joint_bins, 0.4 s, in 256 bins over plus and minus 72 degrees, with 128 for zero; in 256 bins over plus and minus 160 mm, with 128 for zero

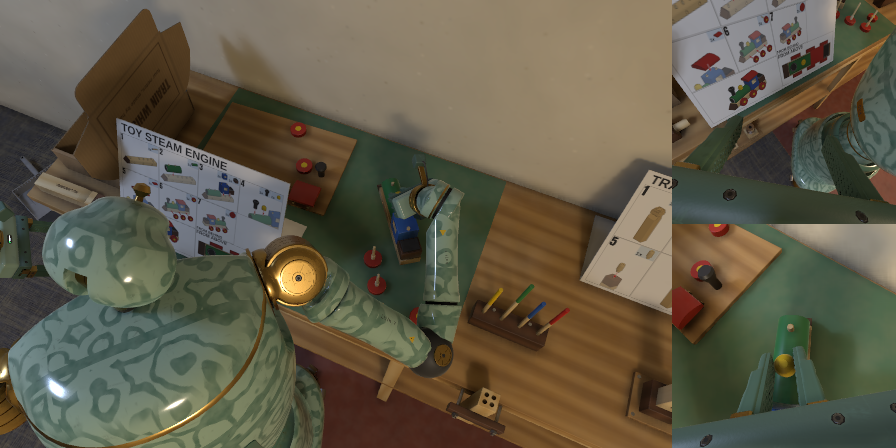R joints -38 31 71 122 -124 90 -57, 273 -559 93, 63 5 -77, 8 -100 0, 21. L joints 78 70 -57 134 -86 76 -56, 369 143 218, -5 -71 -70, -100 7 0, 84. Torso joints 241. Base. Camera -233 -185 1131, 42 -18 -89, -40 -91 -1

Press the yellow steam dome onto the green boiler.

128 127 126 127 128 127 127 0 128 128 128 128 128 128 128 195 128 128 128 128
